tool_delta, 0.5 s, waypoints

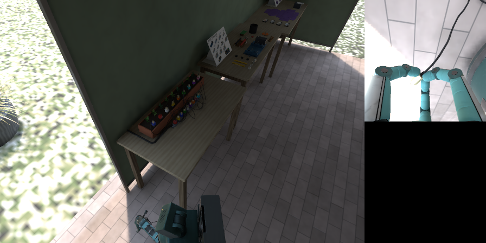R -379 1962 581, -9 99 -6, 58 1 -81, 5, tips 0 -20 138, 3 2 135, -8 5 134. Base. Camera 2154, -1 73 68, 100 1 0

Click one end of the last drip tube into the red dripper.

R495500454500500500509t500527478i478487473m522487476 B500500500
